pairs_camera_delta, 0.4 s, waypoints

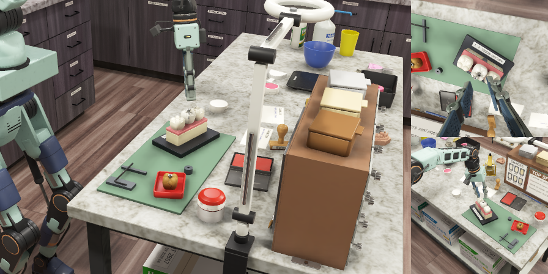R -41 -125 1348, 6 95 32, -11 -31 94, 32. Base. Camera 701, 5 -87 -48

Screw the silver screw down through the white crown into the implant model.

position x=+2 y=+0 z=+7 rotation rx=-11.6 ry=-47.5 rz=-5.7 grip=-5 | base forward=+0 left=+0 turn_left=+0.0
